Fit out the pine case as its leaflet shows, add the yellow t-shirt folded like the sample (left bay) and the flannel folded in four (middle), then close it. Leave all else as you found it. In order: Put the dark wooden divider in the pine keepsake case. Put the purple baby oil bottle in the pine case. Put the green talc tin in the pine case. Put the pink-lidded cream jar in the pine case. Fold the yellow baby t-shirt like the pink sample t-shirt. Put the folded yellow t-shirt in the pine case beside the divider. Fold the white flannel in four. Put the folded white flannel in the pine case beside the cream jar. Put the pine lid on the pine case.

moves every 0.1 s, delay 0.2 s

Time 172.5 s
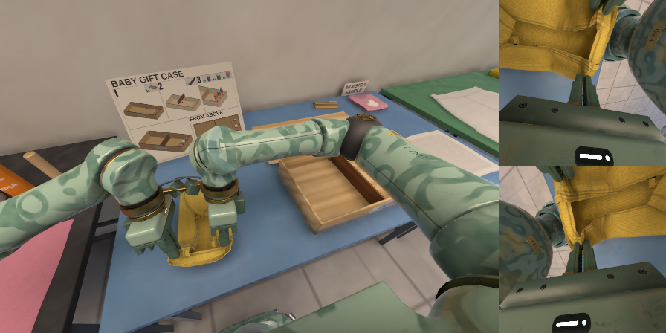C548 R484601288499593464480535591005e555557322 L457601281516593467520465409004e388565260 E482548

R493488530495500498500 L493488530495500499500
R493491530495500499500 L493491531495500500500
R493497529497500499500 L493496530497500500500
R494502528 L494501529499500500500
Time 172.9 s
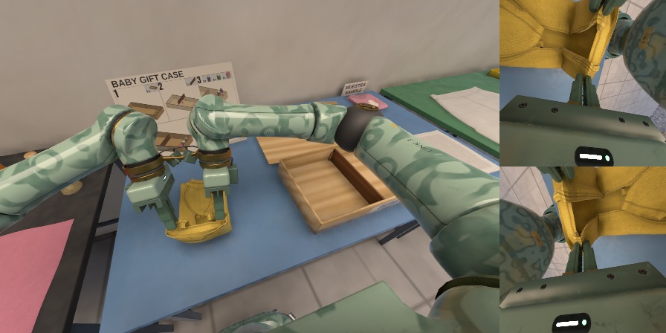C548 R481595301501589455481545587005e553552323 L454595294518589458519455413004e392558267 E482548

R494506525500500500500 L494505527
R494508524 L494508526
R495510523 L494510524
R495510521 L495510522
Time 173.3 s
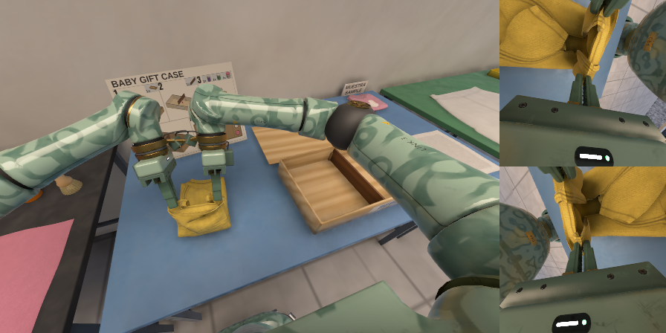C548 R479596313502588452481547586005e548550323 L452596306518588456519452414004e397552273 E482548

R496511518 L496511519
R496511516 L496511518
R496512515 L497512516
R497512514 L498512514
